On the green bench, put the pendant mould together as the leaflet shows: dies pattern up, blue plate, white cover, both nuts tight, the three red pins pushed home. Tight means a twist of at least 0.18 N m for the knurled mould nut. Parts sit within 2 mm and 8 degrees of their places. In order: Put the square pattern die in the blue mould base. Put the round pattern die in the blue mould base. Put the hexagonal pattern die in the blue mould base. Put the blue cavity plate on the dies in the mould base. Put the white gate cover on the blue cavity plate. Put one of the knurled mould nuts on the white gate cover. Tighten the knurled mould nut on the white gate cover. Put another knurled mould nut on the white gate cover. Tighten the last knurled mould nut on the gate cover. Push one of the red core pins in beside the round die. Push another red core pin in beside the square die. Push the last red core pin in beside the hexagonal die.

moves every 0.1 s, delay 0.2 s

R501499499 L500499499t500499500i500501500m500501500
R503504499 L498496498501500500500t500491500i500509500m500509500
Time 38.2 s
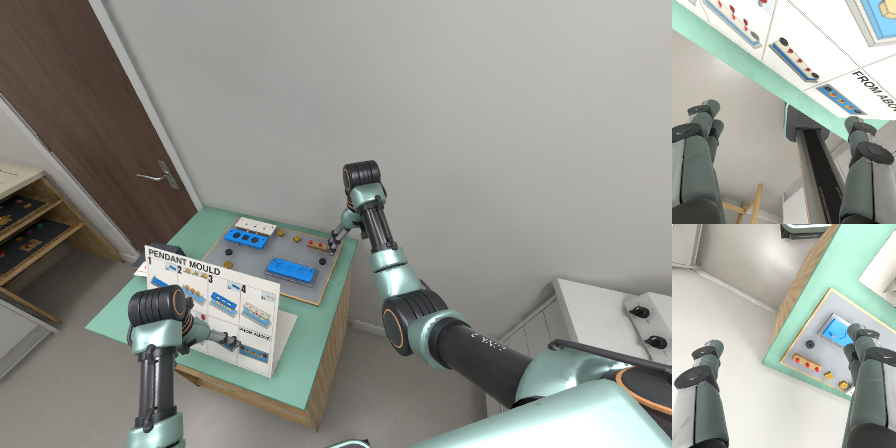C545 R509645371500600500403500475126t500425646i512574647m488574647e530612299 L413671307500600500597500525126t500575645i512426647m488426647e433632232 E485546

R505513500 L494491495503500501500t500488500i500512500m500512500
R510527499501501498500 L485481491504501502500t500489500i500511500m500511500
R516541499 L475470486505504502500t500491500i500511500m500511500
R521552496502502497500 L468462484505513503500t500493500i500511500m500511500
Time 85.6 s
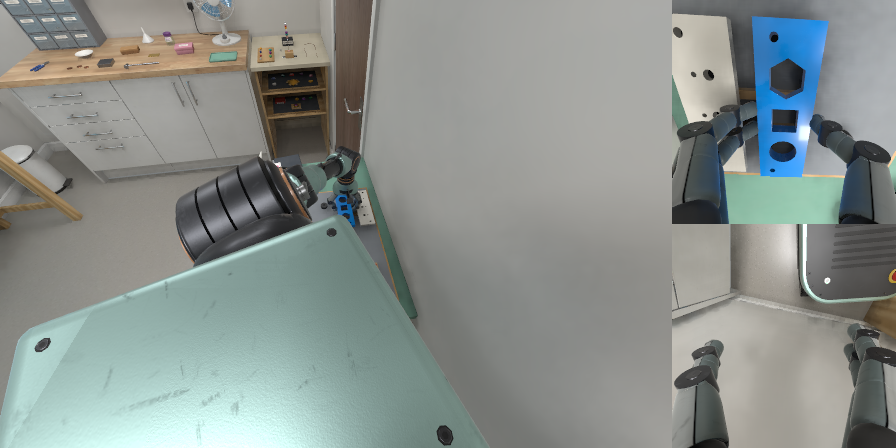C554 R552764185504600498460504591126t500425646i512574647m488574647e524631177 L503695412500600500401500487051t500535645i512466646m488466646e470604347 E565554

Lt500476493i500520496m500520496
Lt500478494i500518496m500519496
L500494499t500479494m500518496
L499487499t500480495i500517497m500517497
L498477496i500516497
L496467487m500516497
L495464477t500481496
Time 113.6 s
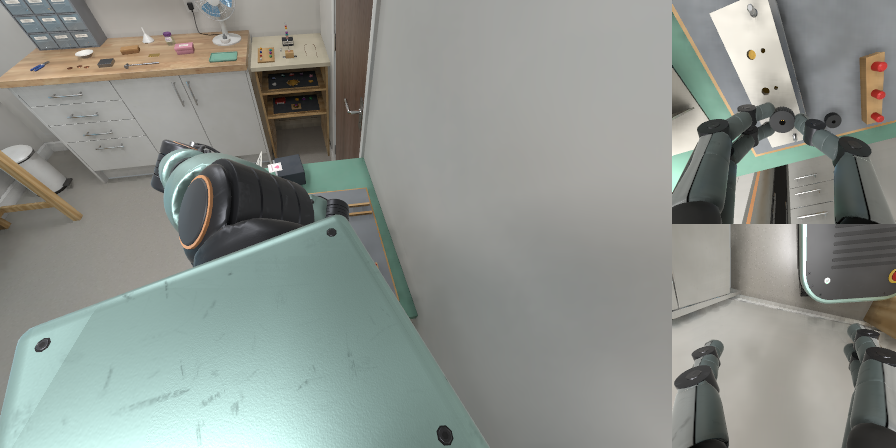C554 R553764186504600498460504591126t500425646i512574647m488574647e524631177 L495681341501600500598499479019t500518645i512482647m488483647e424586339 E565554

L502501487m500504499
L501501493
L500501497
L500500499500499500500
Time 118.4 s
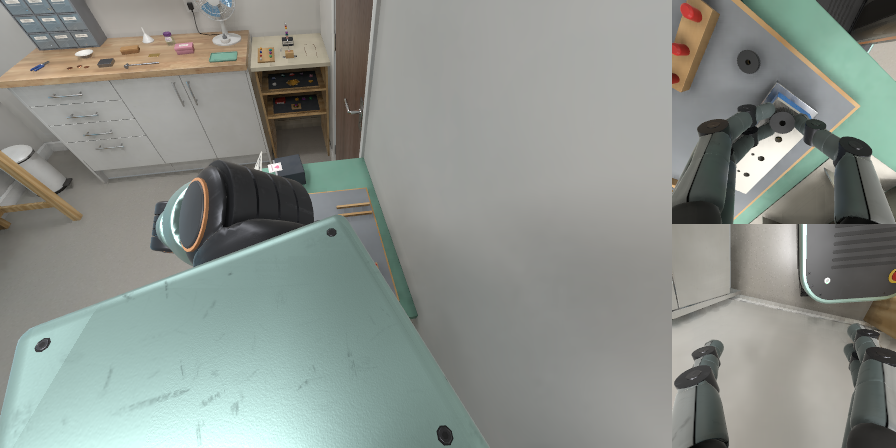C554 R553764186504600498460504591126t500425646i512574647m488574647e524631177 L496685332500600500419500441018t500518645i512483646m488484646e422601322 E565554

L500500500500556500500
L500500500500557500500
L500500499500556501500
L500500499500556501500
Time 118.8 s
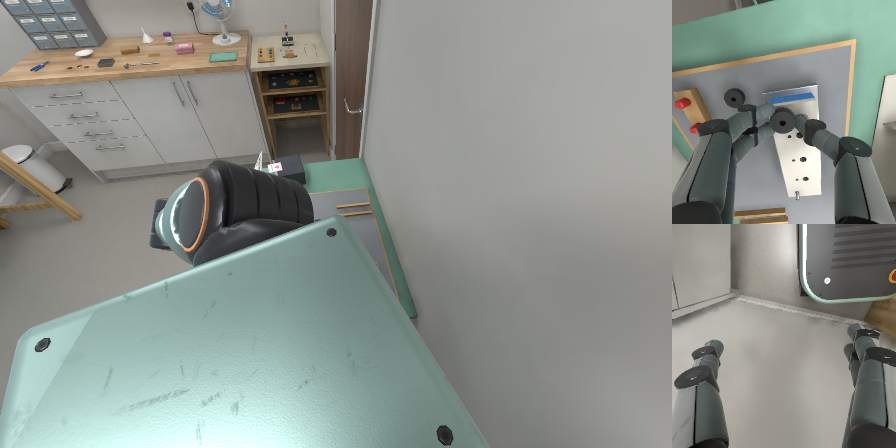C554 R553764186504600498460504591126t500425646i512574647m488574647e524631177 L496686332501600500402501518018t500518645i512483646m488484646e421601323 E565554

L500500500500557500500
L500500500500556500500
L500500499501556500500
L500500500501555500500
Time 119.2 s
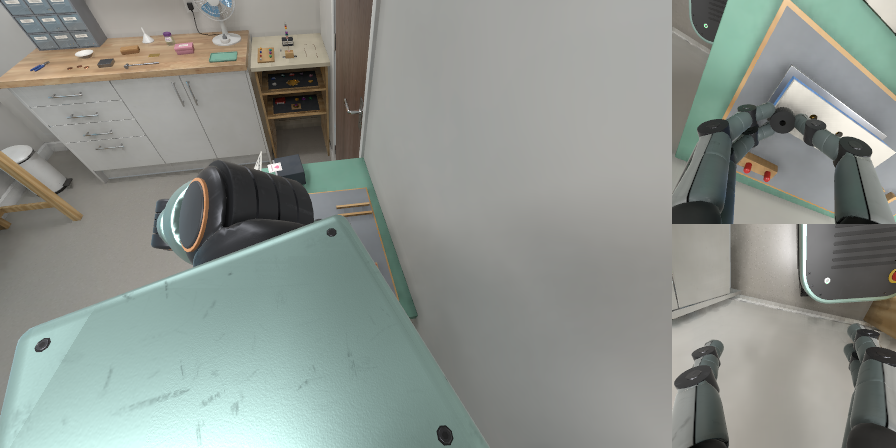C554 R553764186504600498460504591126t500425646i512574647m488574647e524631177 L496686332500600500445500584018t500518645i512483646m488484646e422601323 E565554

L500500500500556500500
L500500500500556500500
L500500500500556500500
L500500500500557500500
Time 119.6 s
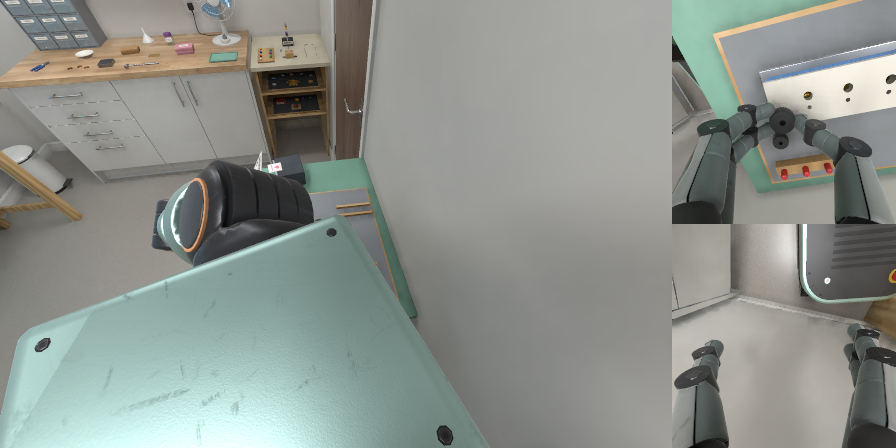C554 R553764186504600498460504591126t500425646i512574647m488574647e524631177 L496686332500600500523500597018t500518645i512483646m488484646e422601323 E565554

L500500500500555500500
L500500500501543500500
L500500500501529499500
L500500500500514499500
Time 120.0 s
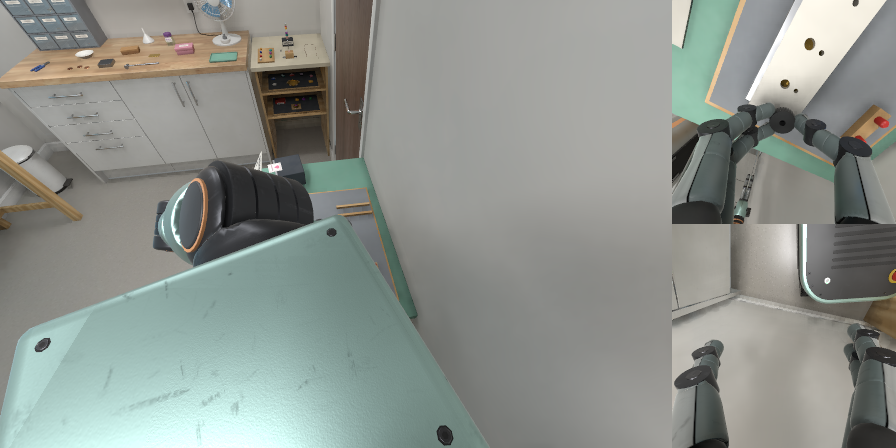C554 R553764186504600498460504591126t500425646i512574647m488574647e524631177 L497686332500600500585500552018t500518645i512483646m488484646e422602323 E565554

L500500500500505500500
hold
hold
L500500501500499500500t500491497i500507498m500506499
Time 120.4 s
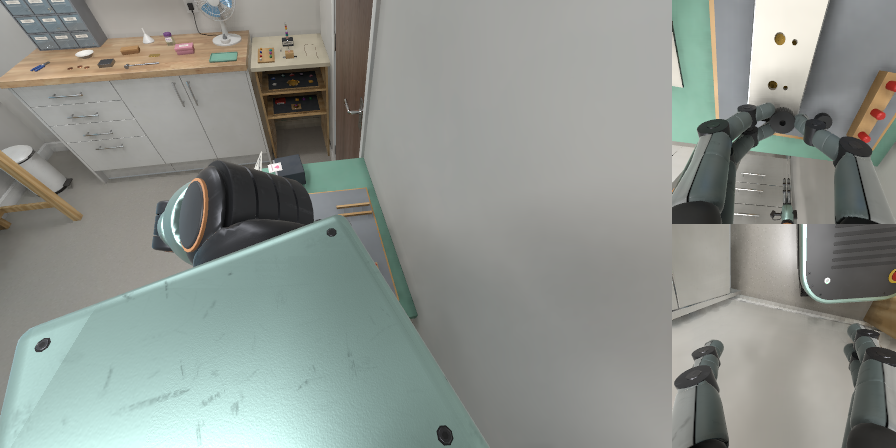C554 R553764186504600498460504591126t500425646i512574647m488574647e524631177 L497686332500600500596500527018t500518645i512483646m488484646e422602322 E565554

L500500501500496500500t500497499i500502499m500502499
L500501501500485500500t500501500i500499500m500499500
L500501501500471500500t500502500i500498500m500498500
L499501501500457500500t500502500i500498500m500498500
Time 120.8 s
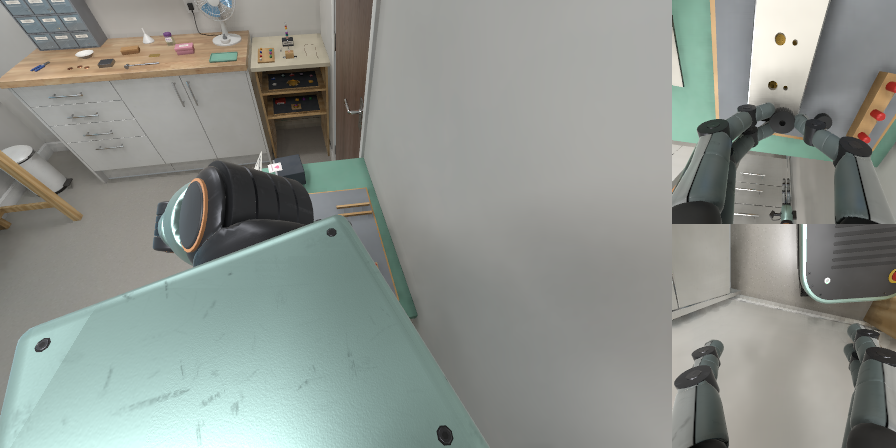C554 R553764186504600498460504591126t500425646i512574647m488574647e524631177 L497686332500600500596500529019t500518645i512482646m488483646e422602322 E565554

L499500501500447500500
L499500500500443500500
L500500499500442500500
L500499499500441500500m500502499
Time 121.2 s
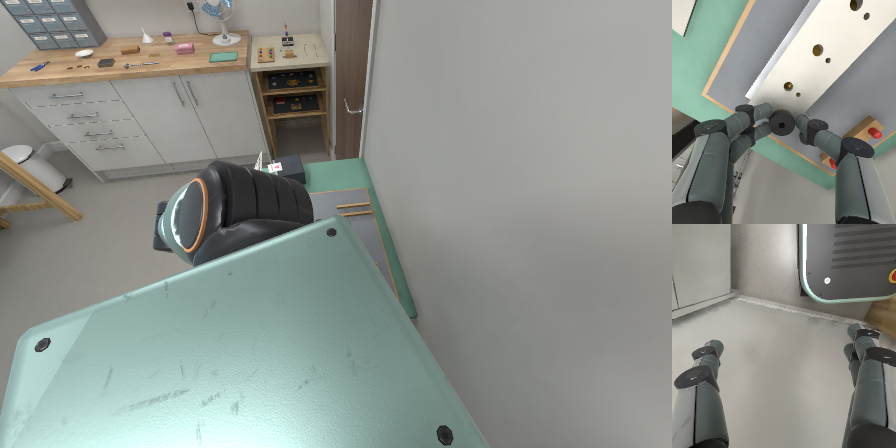C554 R553764186504600498460504591126t500425646i512574647m488574647e524631177 L496686332500600500565500576024t500521645i512480646m488480646e422602322 E565554

L499499499500441500500
L499499499500441500500
L499499499500441500500
L499499499500441500500
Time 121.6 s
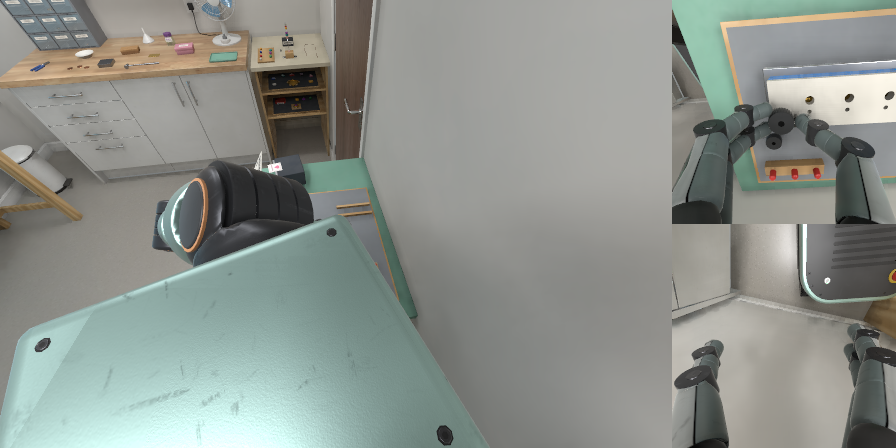C554 R553764186504600498460504591126t500425646i512574647m488574647e524631177 L496686333500600500487500599024t500521645i512480646m488480646e422601322 E565554

L499500498500441500500
L500500498500441500500
L500499498500441500500
L500499499500442500500
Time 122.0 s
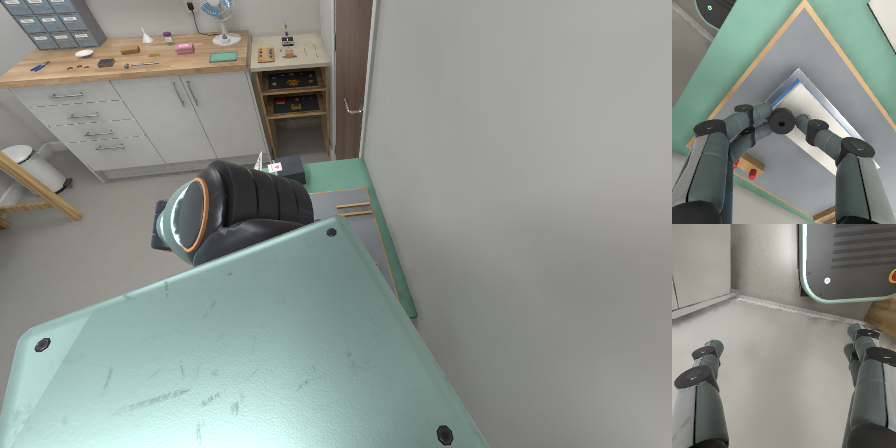C554 R553764186504600498460504591126t500425646i512574647m488574647e524631177 L496686332500600500418500557024t500521645i512480646m488481646e422601322 E565554

L500499499500442500500
L501499499500441500500
L501499499500442500500
L501499499500441500500
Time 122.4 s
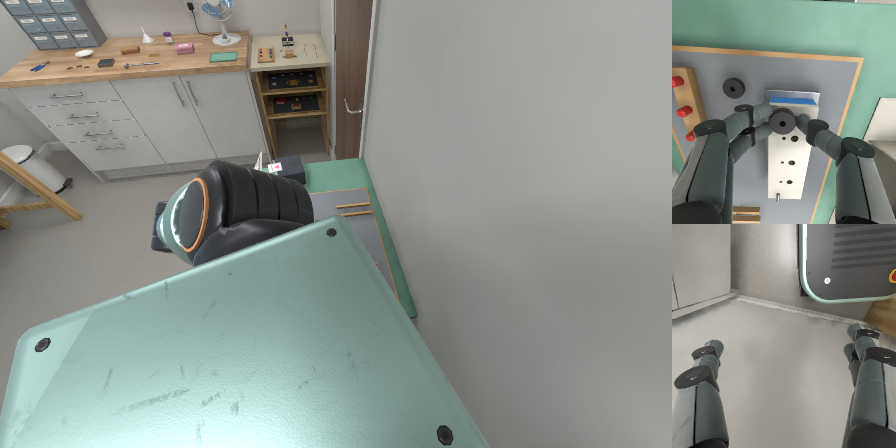C554 R553764186504600498460504591126t500425646i512574647m488574647e524631177 L496686332500600500403500476024t500521645i512480646m488481646e422602322 E565554

L501500499500441500500
L501500499500440500500
L501499499500442500500
L501499500500442500500
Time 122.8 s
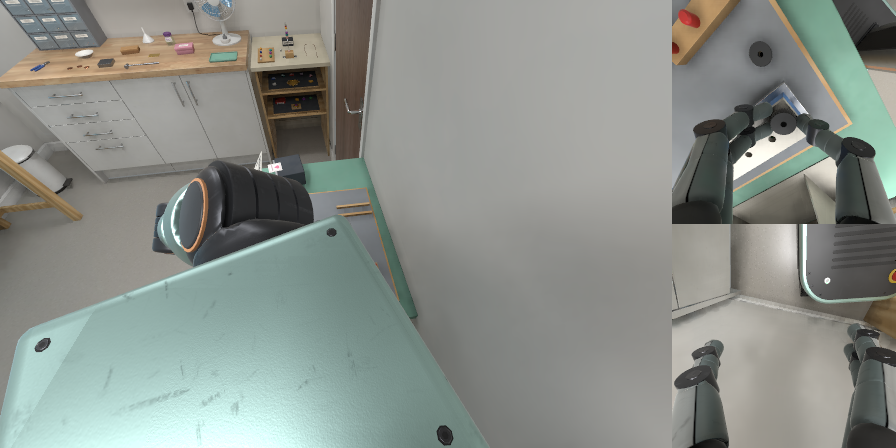C554 R553764186504600498460504591126t500425646i512574647m488574647e524631177 L496686332500600500454500411024t500521645i512480646m488481646e422602321 E565554

L501499500500442500500
L500499500500442500500
L500499500500441500500
L500499500500442500500
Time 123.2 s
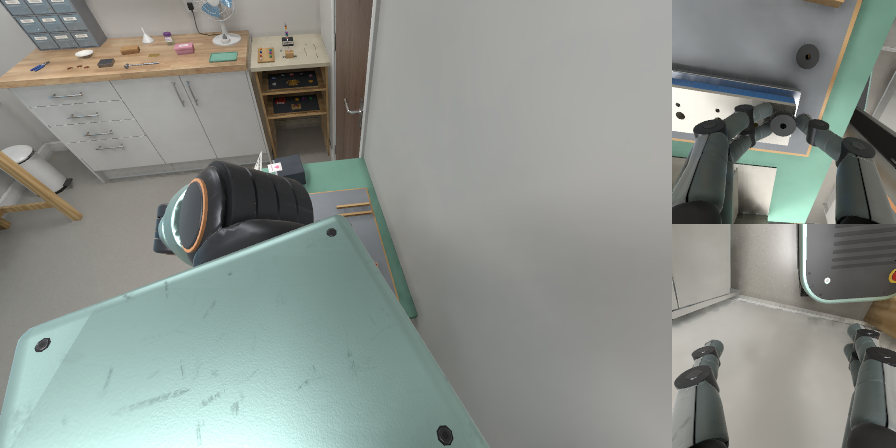C554 R553764186504600498460504591126t500425646i512574647m488574647e524631177 L497686332500600500535500406024t500521645i512480646m488481646e422603321 E565554

L500500500500443500500
L500500500500455500500
L500499499500472500500
L500499499500486500500m500501500
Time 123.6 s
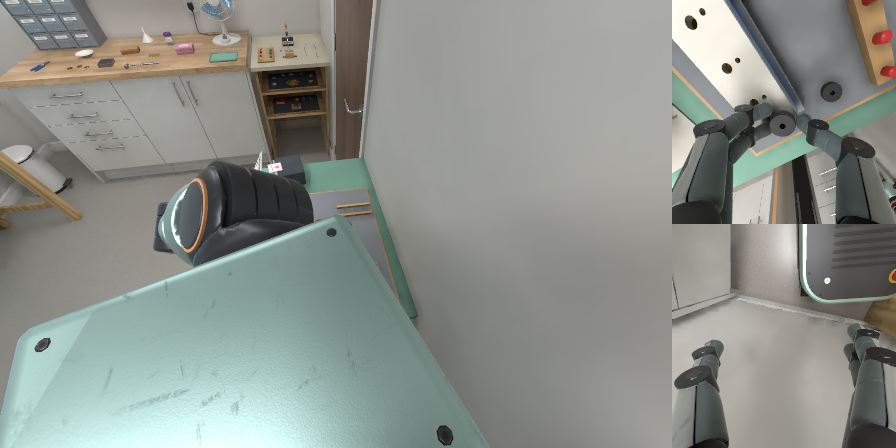C554 R553764186504600498460504591126t500425646i512574647m488574647e524631177 L497686332500600500593500464024t500521645i512480646m488480646e422602322 E565554

hold
hold
Lt500497500i500503500m500499501
L500499499501502500500t500495498i500504499m500503499
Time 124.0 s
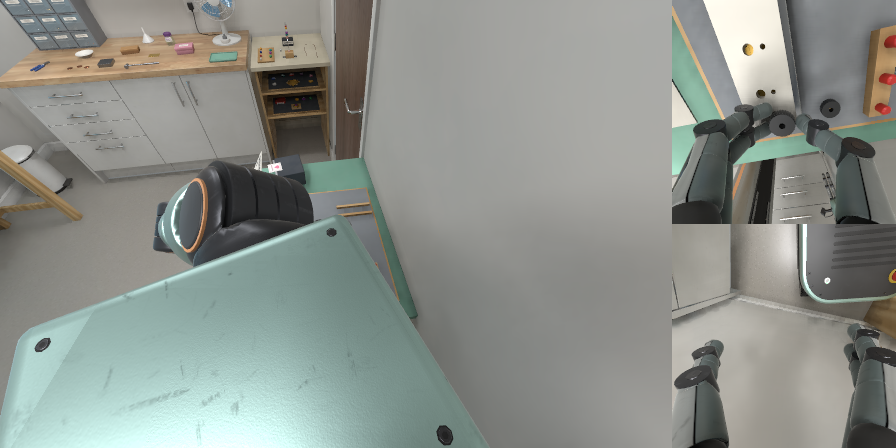C554 R553764186504600498460504591126t500425646i512574647m488574647e524631177 L497686332500600500599500489024t500521645i512480646m488480646e422602322 E565554

L500499498501509501500t500487495i500510497m500510497
L500499498500518501500t500486494i500511496m500512496
L500498498500535500500t500487495i500509497m500510497
L500498498500550500500t500488496m500510497
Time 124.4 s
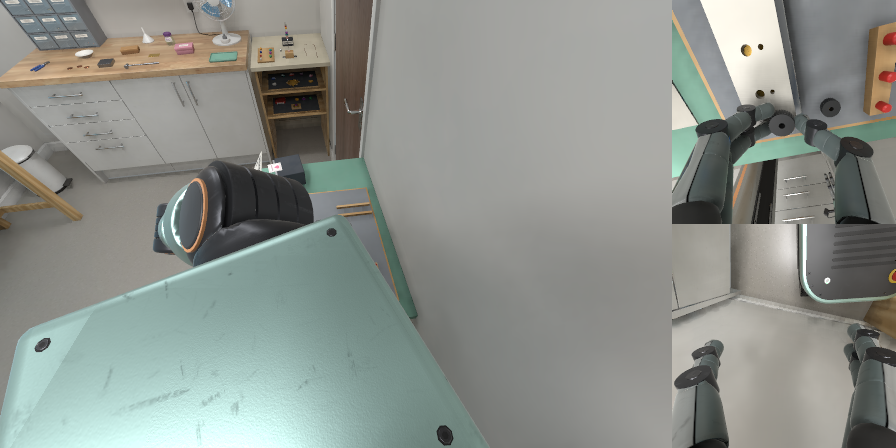C554 R553764186504600498460504591126t500425646i512574647m488574647e524631177 L497686332500600500599500484020t500518644i512483646m488481646e422603321 E565554

L499498497500557500500
L499498498500559500500t500487495
L499499498500561500500i500509497m500511497
L498499498500560500500t500486494i500510496m500512496
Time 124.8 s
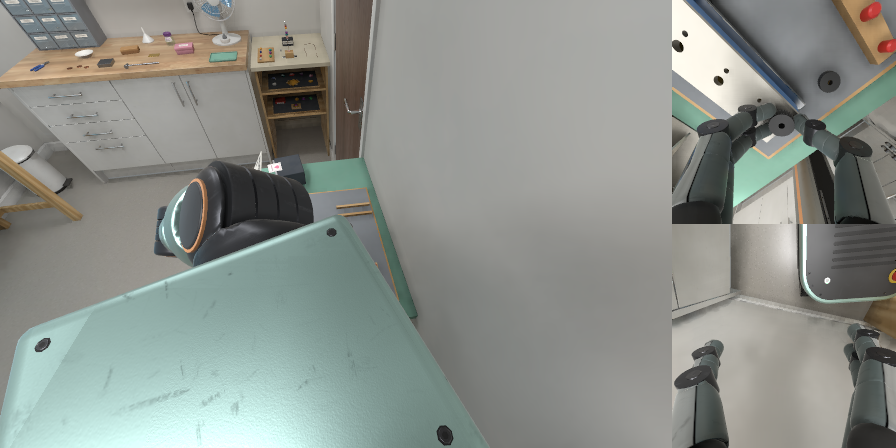C554 R553764186504600498460504591126t500425646i512574647m488574647e524631177 L497686332500600500571500429018t500517644i512484645m488482646e422603320 E565554

L498498499500559500500
L498499499500559500500
L499499499500560501500t500487495i500509497m500510496
L499498500500560501500
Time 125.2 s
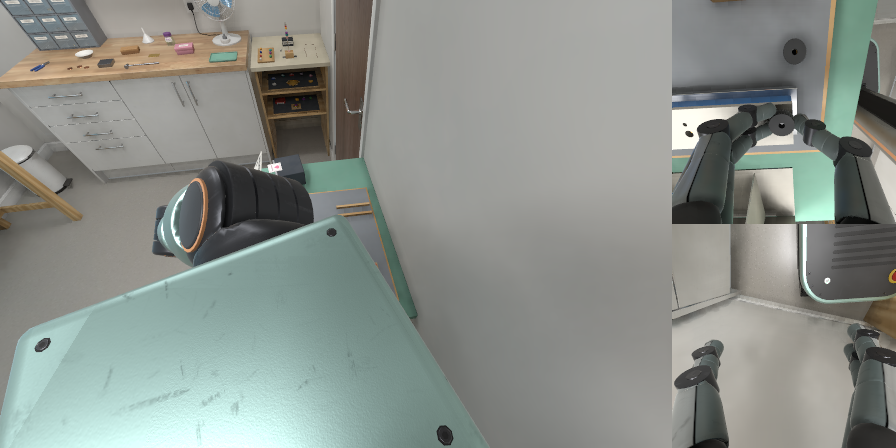C554 R552764186504600498460504591126t500425646i512574647m488574647e524631177 L497686331500600500492500400018t500517644i512484645m488482646e422603320 E565554

L499499500500559500500
L499499500500559500500t500488496i500508498m500509497
L499498501500560500500i500507498
L500499501500561500500
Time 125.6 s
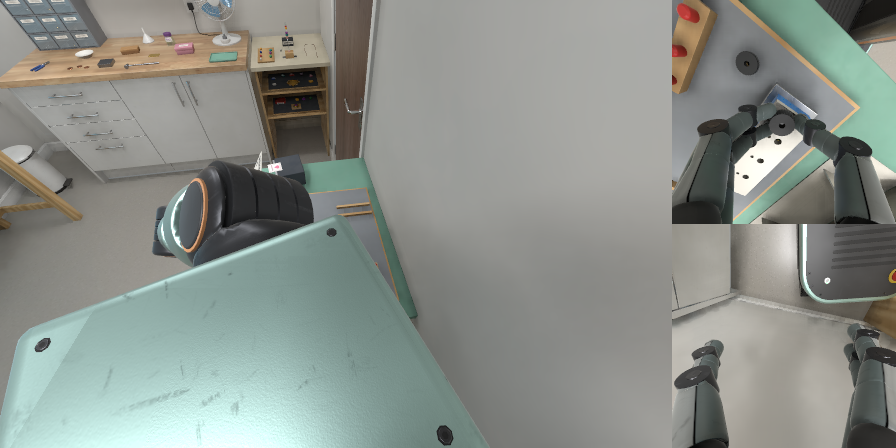C554 R553764186504600498460504591126t500425646i512574647m488574647e524631177 L496686331499600500419500441018t500518645i512484645m488482646e422603320 E565554

L500499501500561500500t500489496
L500499501500560500500t500490496i500507498m500508498
L501499501500560500500i500506498
L501499501500559500500t500491497
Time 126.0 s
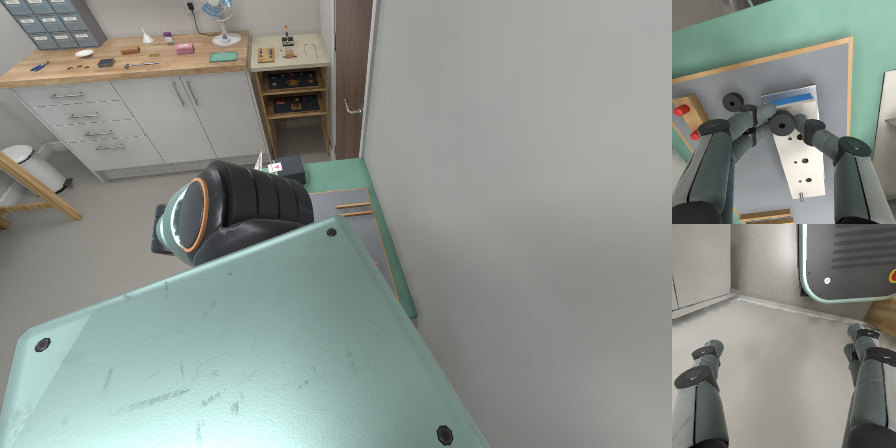C554 R553764186504600498460504591126t500425646i512574647m488574647e524631177 L496686332500600501403500523018t500518645i512484646m488482646e422602321 E565554

L502499500500560500500m500507498
L502499500500559500500t500492497i500505498
L502499500500560500500
L502499500500560500500t500492497m500506498
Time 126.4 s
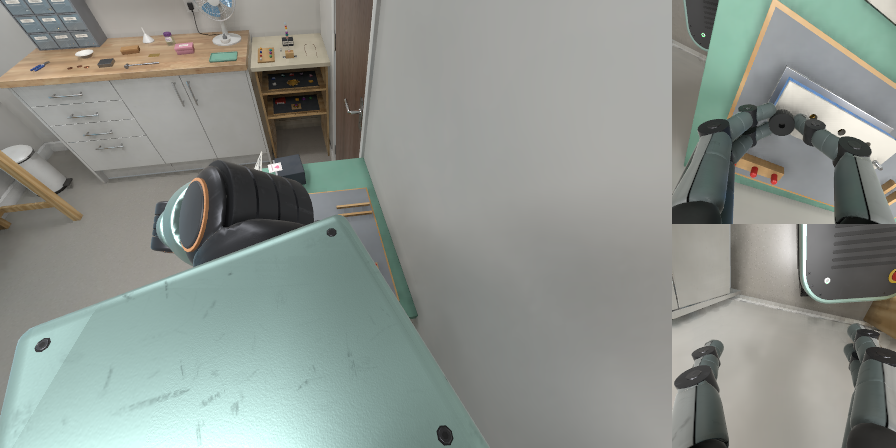C554 R553764186504600498460504591126t500425646i512574647m488574647e524631177 L496686332500600500454500589018t500518645i512484646m488482646e422602322 E565554

L502499499500560500500t500493497
L502499499500560500500
L502499498500560500500
L502499498500557500500
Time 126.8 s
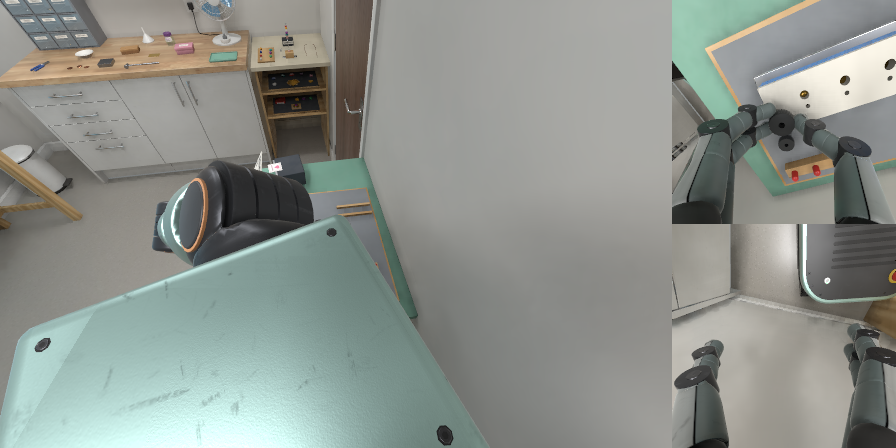C554 R553764186504600498460504591126t500425646i512574647m488574647e524631177 L496686332500600500537500593019t500518645i512483646m488481646e422602322 E565554

L501499498500544500500t500491497m500507498
L501499498500529500500i500506498
L500499498501514500500
L500499498501505500500t500490497i500507498m500508498
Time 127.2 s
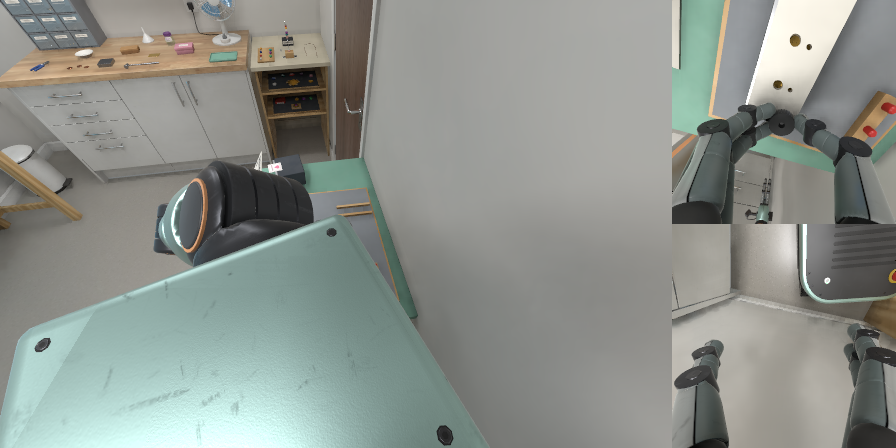C554 R553763185504600498460504591126t500425646i512574647m488574647e524631177 L497686332500600500592500540019t500518645i512483646m488481646e423603321 E565554

L500499498500501500500t500491497
hold
Lt500492497i500506498
Lt500494498i500505499m500505499
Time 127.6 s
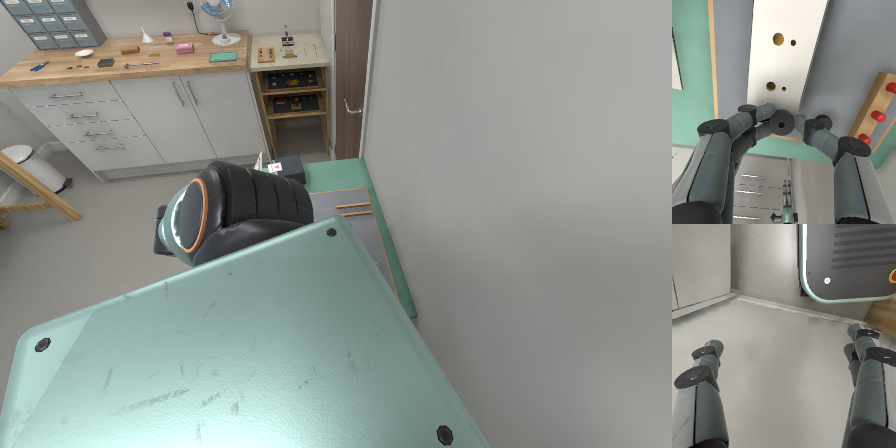C554 R553764186504600498460504591126t500425646i512574647m488574647e524631177 L497686332500600501596500527018t500517645i512483646m488481646e422603321 E565554

L500499498500499500500t500498499i500502499m500502499
L500499498500496500500t500501500i500499500m500499500
L500499498500484500500t500502500i500498500m500498500
L500499498500471500500t500502500i500497500m500498500
L499499498500457500500i500498500
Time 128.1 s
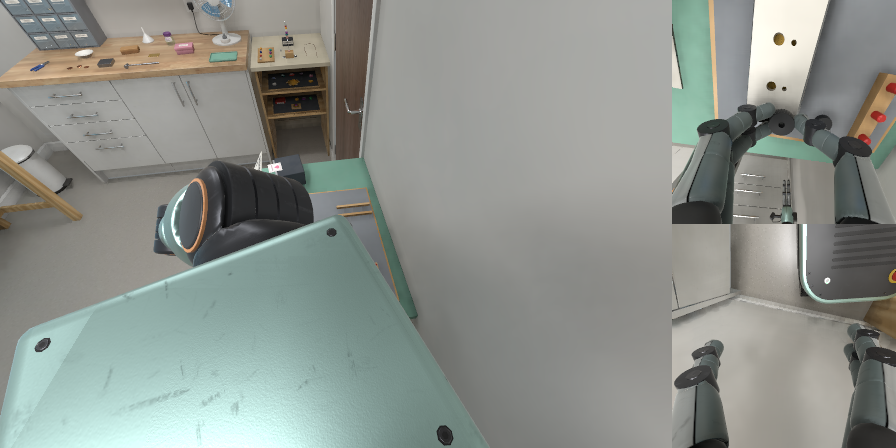C554 R553764185504600498460504591126t500425646i512574647m488574647e524631177 L497686332500600500596500529020t500518645i512483646m488481646e422603321 E565554

L499498499500447500500
L498499499500442500500
L498499500500442500500
L498499500500441500500m500501500
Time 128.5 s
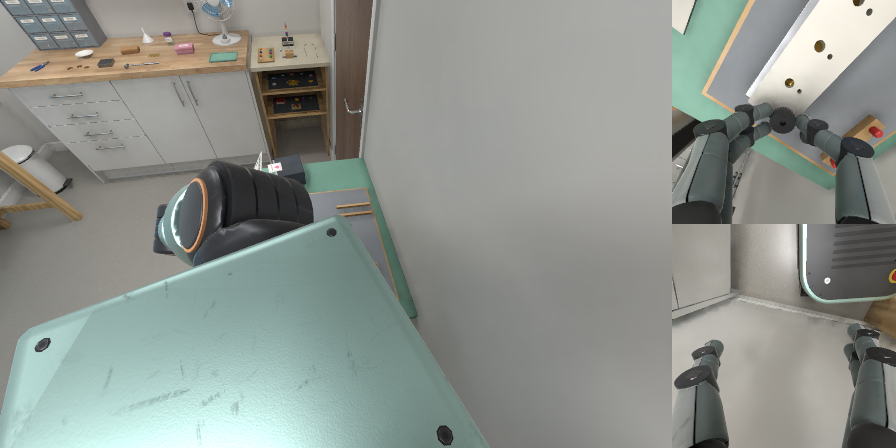C554 R553764186504600498460504591126t500425646i512574647m488574647e524631177 L497686332500600500565500576024t500521645i512480646m488479646e422602321 E565554

L499499499500442500500
L499500498500442500500
L500499498500441500500
L500499498500442500500
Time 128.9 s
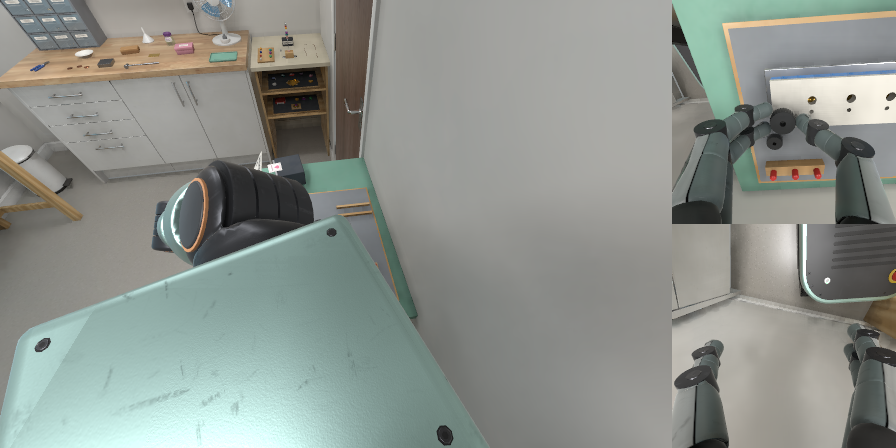C554 R553764186504600498460504591126t500425646i512574647m488574647e524631177 L496686332500600500487500599024t500521645i512480646m488479646e422602322 E565554

L500499498500442500500
L499499498500441500500
L500499498500441500500
L500499499500442500500
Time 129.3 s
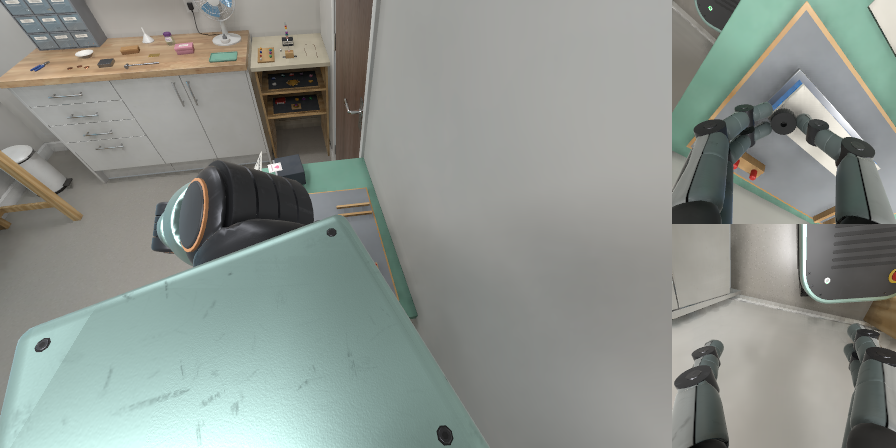C554 R553764186504600498460504591126t500425646i512574647m488574647e524631177 L496686332500600500417500556024t500521645i512480646m488480646e422602321 E565554

L500500499500441500500
L500500499501442500500
L501499499501441500500
L501499499500442500500
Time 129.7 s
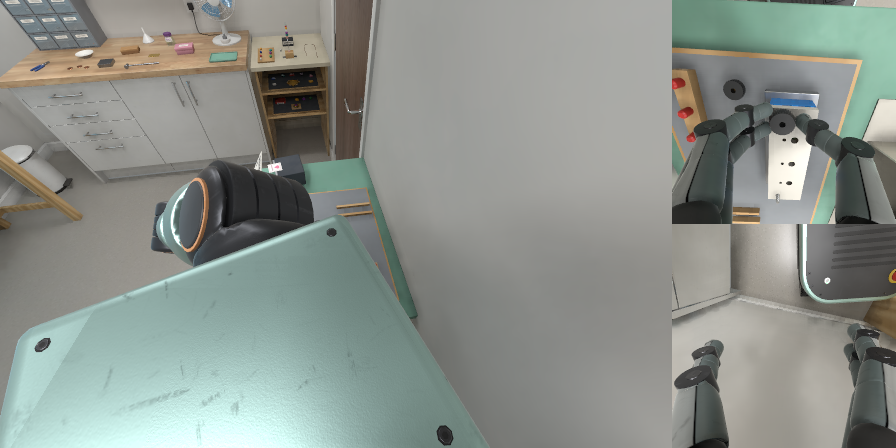C554 R553764186504600498460504591126t500425646i512574647m488574647e524631177 L496686331500600500403500475024t500521645i512480646m488480646e422602321 E565554

L501499499500441500500t500501500
L500499499500442500500i500499500m500499500
L500499499500441500500
L500499499500441500500
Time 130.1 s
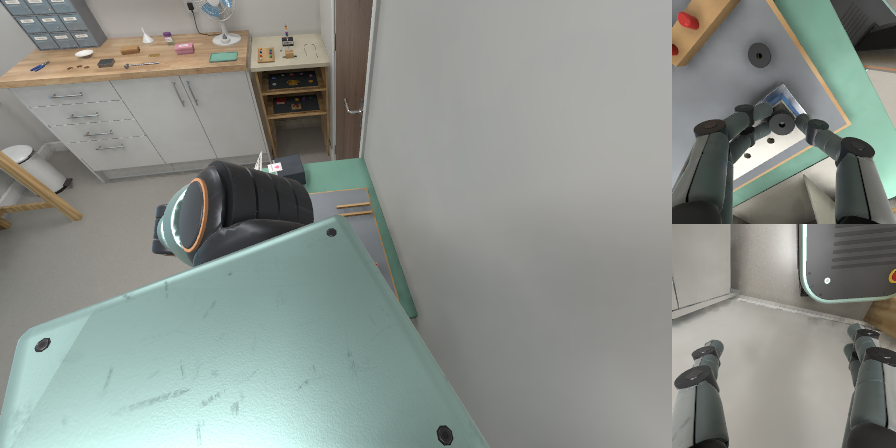C554 R553764186504600498460504591126t500425646i512574647m488574647e524631177 L496686331500600500454500411024t500521645i512480646m488480646e422603321 E565554

L501499500500441500500
L501499500500440500500
L500500500501442500500
L500500500501442500500
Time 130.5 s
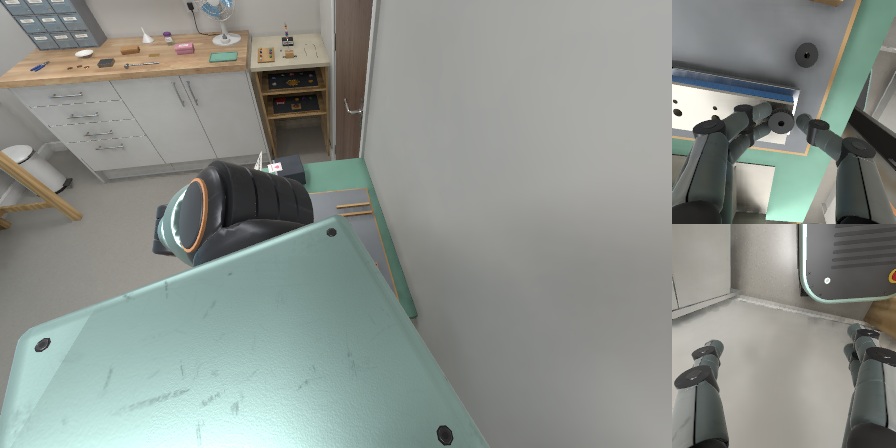C554 R553764186504600498460504591126t500425646i512574647m488574647e524631177 L497686331500600500536500407026t500522645i512479646m488479647e422603321 E565554

L500499500500444500500
L500499500500456500500t500501500
L500499500500471500500
L500499500500486500500
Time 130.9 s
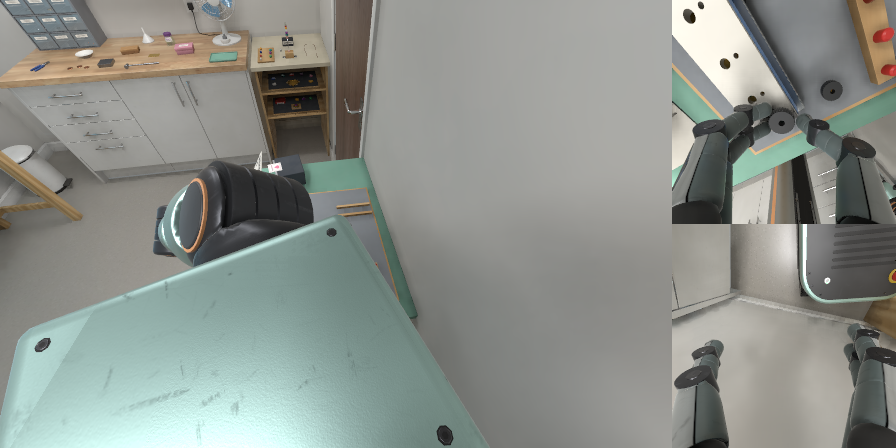C554 R553764186504600498460504591126t500425646i512574647m488574647e524631177 L497686332500600500593500464026t500522645i512479646m488479647e422603321 E565554

hold
hold
Lt500496500i500504500m500504500
L500500499500502500500t500496499i500502499m500503499
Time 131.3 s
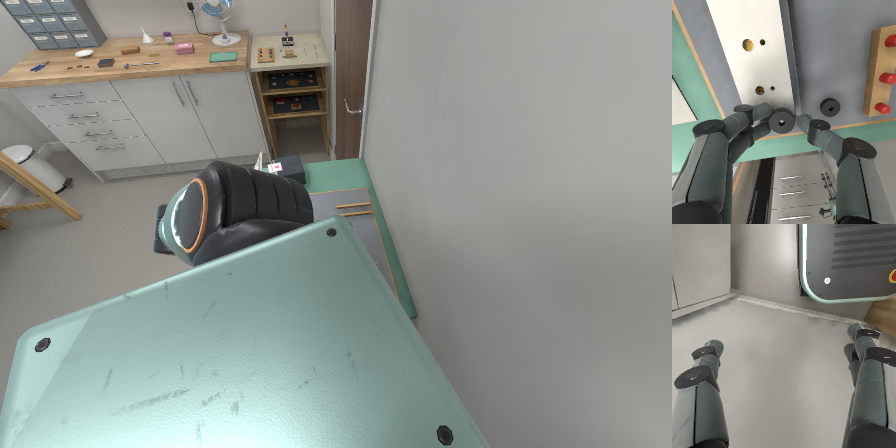C554 R553764186504600498460504591126t500425646i512574647m488574647e524631177 L497686332500600500600500491027t500523645i512479646m488479647e422603321 E565554

L500500499500509500500t500487496i500509497m500510497
L500499499500518500500t500498500i500502500m500502500
L500499499500535500500t500493498i500506499m500506499
L500499499500550500500t500488495i500510497m500510497
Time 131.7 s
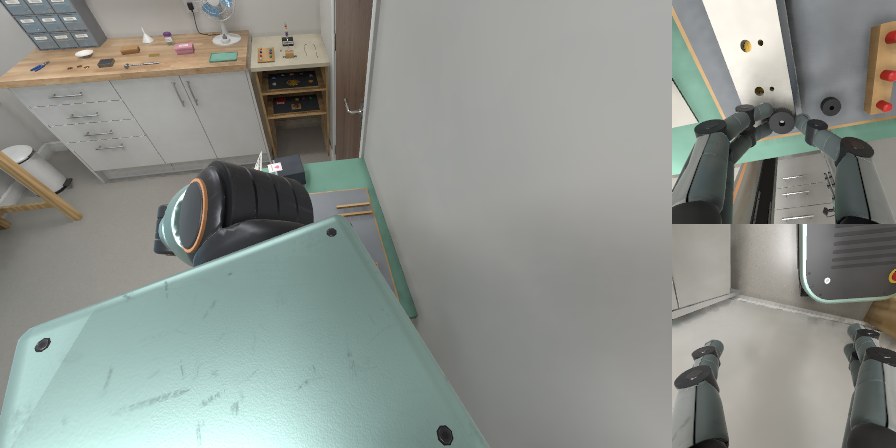C554 R553764186504600498460504591126t500425646i512574647m488574647e524631177 L497686332500600500599500485021t500519645i512481646m488482646e422603321 E565554

L499499499500559499500t500489496i500509497m500508497
L499499499500560499500t500488496i500510497m500509497
L499499499500559500500m500509497
L500499499501560500500t500487495m500510497
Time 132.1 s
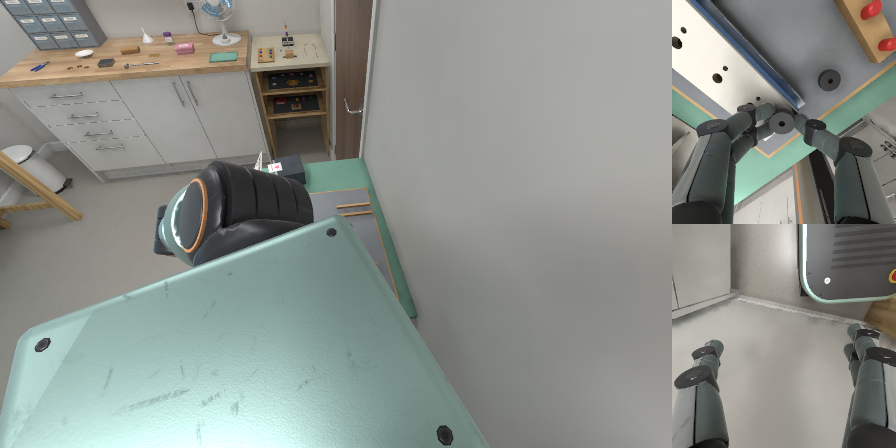C554 R553764186504600498460504591126t500425646i512574647m488574647e524631177 L497686332500600500570500429018t500518645i512483646m488483646e422603321 E565554

L499499499500559500500t500488495i500509497m500509497
L499499499500561500500t500489496i500507498m500508498
L499500499500561500500t500490497m500507498
L499500499500560500500t500491497
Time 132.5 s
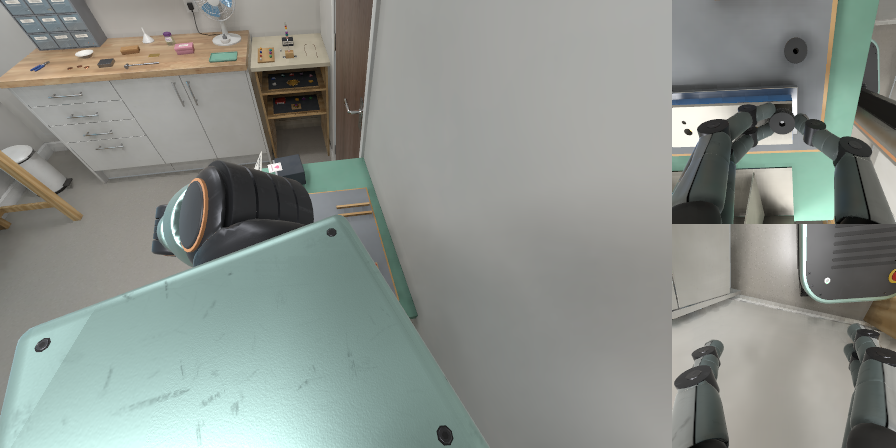C554 R553764186504600498460504591126t500425646i512574647m488574647e524631177 L496686331500600500493500400018t500518645i512483646m488483646e422602321 E565554

L499499499500560500500t500492497i500506498
L500499500500559500500m500506498
L500500500500561500500t500493497
L500500500500559500500i500505498
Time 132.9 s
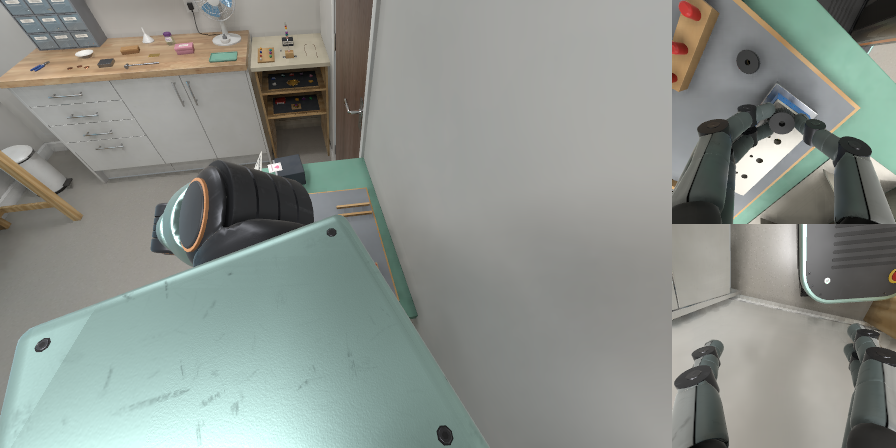C554 R553764186504600498460504591126t500425646i512574647m488574647e524631177 L496686331500600500420500440018t500518645i512483646m488483646e422602321 E565554

L500499500500559500500m500505499
L500499500500560500500t500492497i500506498m500506498
L500500500500560500500t500491497m500507498
L500500499500560500500t500490497i500507498
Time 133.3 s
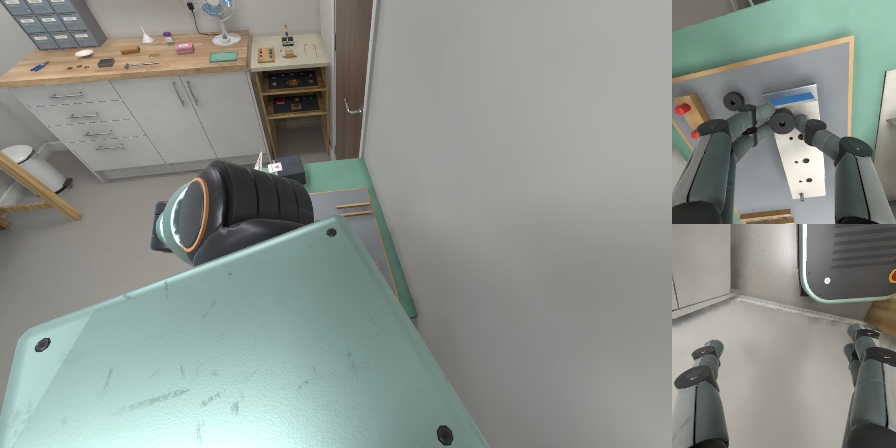C554 R553764186504600498460504591126t500425646i512574647m488574647e524631177 L496686332500600500403500523019t500519645i512483646m488483646e422601322 E565554

L500499499501559500500
L500499499501561500500
L500500499500560501500
L500500499500559501500t500491497i500506498m500506498
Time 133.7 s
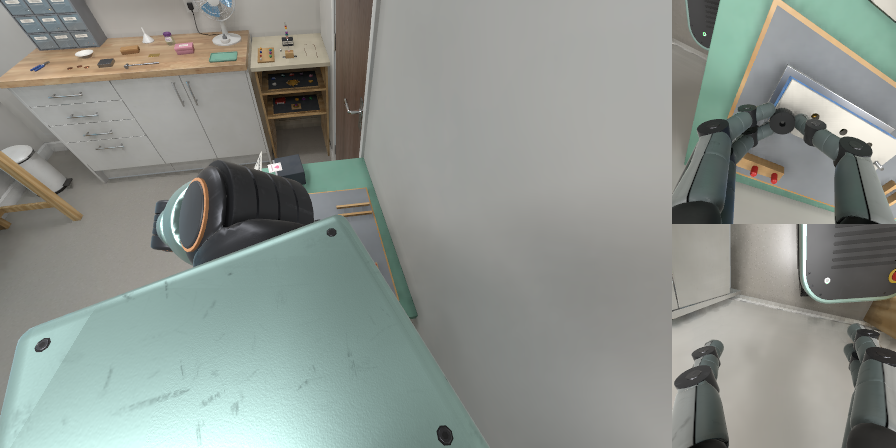C554 R553764186504600498460504591126t500425646i512574647m488574647e524631177 L496686332501600500454500589019t500518645i512483646m488483646e422601322 E565554

L500500499500560500500t500492497i500505498
L500500499500560500500m500505498
L500500499500560500500t500493497
L500500499500557500500i500505499
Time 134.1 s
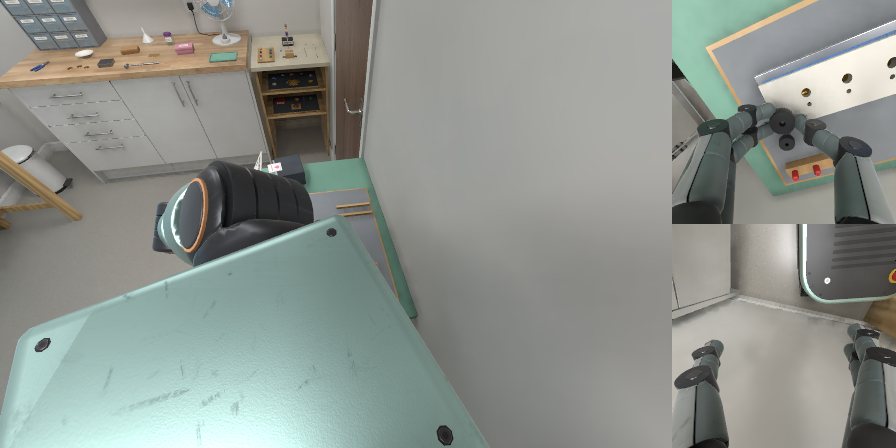C554 R553764186504600498460504591126t500425646i512574647m488574647e524631177 L496686332500600500537500593019t500518645i512483646m488483646e422602322 E565554

L500500499500546500500t500491497m500506498
L500499499500530500500t500490496i500507498m500507498
L500499499500515500500t500489496
hold
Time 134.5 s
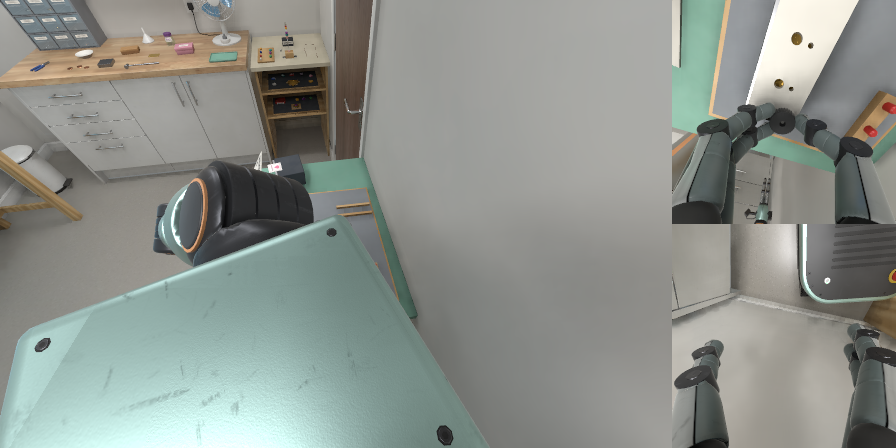C554 R553764186504600498460504591126t500425646i512574647m488574647e524631177 L497686332500600500592500540019t500519645i512483646m488483646e422602321 E565554

hold
Lt500492497i500506498m500506498
L500499500501496499500t500497499i500502499m500502499
L500499500501485499500t500501500i500499500m500499500
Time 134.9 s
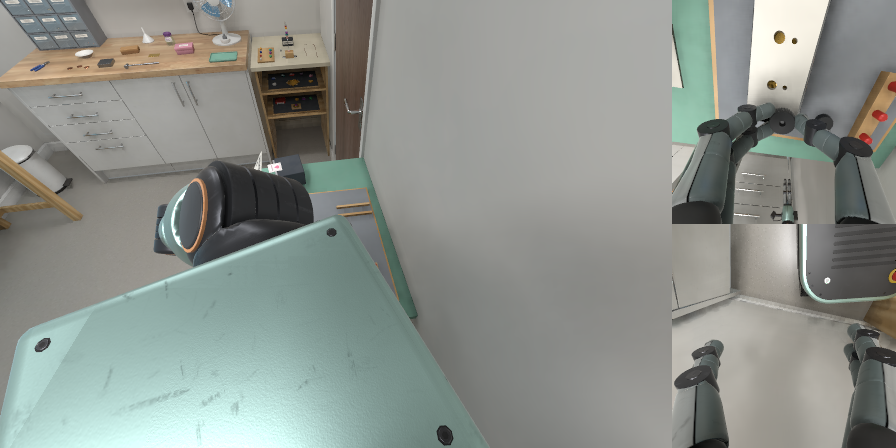C554 R553764186504600498460504591126t500425646i512574647m488574647e524631177 L497686332500600500596500528019t500518645i512483646m488483646e422603321 E565554

L499499500500472500500t500502500i500498500m500498500
L499499500500457500500t500502500i500498500
L499498500500448500500
L499498500500443500500
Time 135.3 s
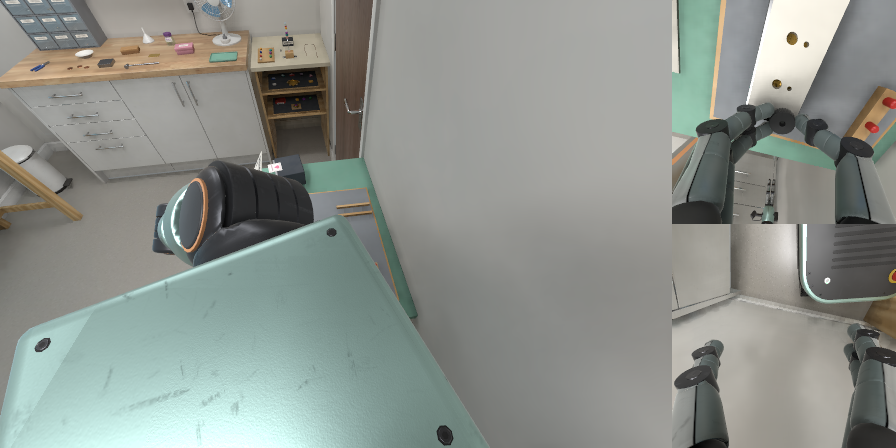C554 R553764186504600498460504591126t500425646i512574647m488574647e524631177 L497686332500600500588500547022t500520645i512482646m488481646e422602321 E565554

L499499499500441499500
L500500499500442499500
L500499499500441500500
L499499499500442500500i500499500
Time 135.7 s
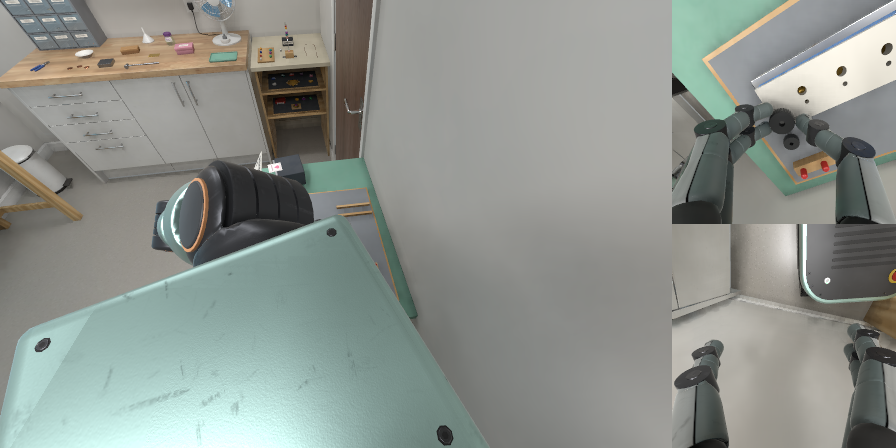C554 R553764186504600498460504591126t500425646i512574647m488574647e524631177 L496686332500600500529499596024t500521645i512480646m488480646e422601322 E565554

L499499499500441500500m500499500
L499499499500441500500
L500499498500441499500
L500500498500441499500t500501500
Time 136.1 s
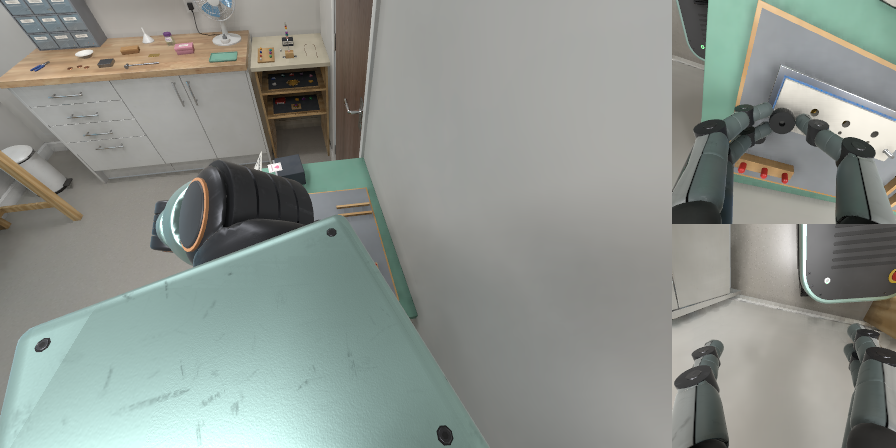C554 R553764186504600498460504591126t500425646i512574647m488574647e524631177 L496686332500600501447499585024t500521645i512480646m488480646e421601322 E565554

L500500498499441500500i500499500
L500499499499442500500
L501499499500441500500
L500499499500441500500
